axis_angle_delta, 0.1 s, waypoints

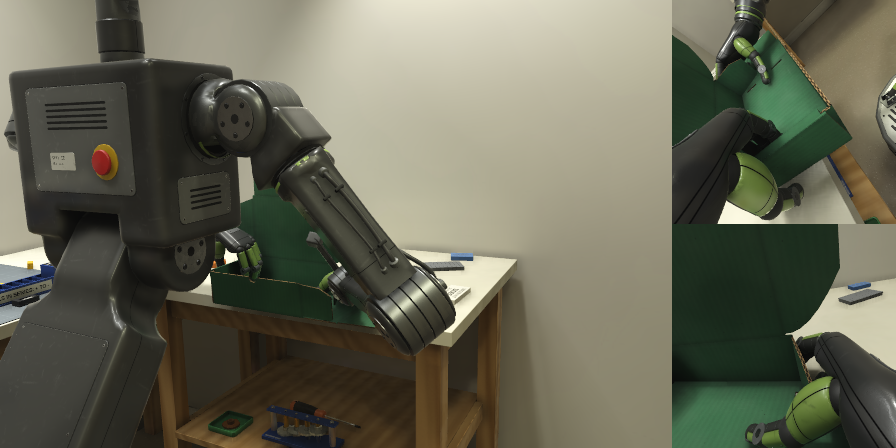R 422 -91 817, 26 76 -59, 96 -16 22, 79, tips 26 1 125, 24 96 125, 6 94 125, -10 41 65, -21 39 58. L 391 115 830, 7 1 -100, 2 100 1, 33, tips 15 -23 124, 21 -71 126, 4 -72 125, -12 -72 122, -27 -74 109. Base. Camera -601 -675 1184, 87 47 -18, 47 -88 -3

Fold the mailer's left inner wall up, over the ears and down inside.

right position: 0.0 -0.1 -0.9; rotation: -0.81 0.55 -0.20 1.1; gripper: 8.0; thumb: -1.1 -0.2 0.0; index: 0.0 -0.2 0.0; middle: 0.0 -0.1 0.0; ring: 0.0 0.0 0.0; little: 0.0 0.0 -0.1
left position: 0.0 0.2 3.7; gripper: 3.3; thumb: 0.0 0.1 -0.1; index: 0.0 0.0 0.0; middle: 0.0 0.1 0.0; ring: 0.0 0.1 -0.1; little: 0.0 0.0 0.0
base: 0.0 0.0 0.0
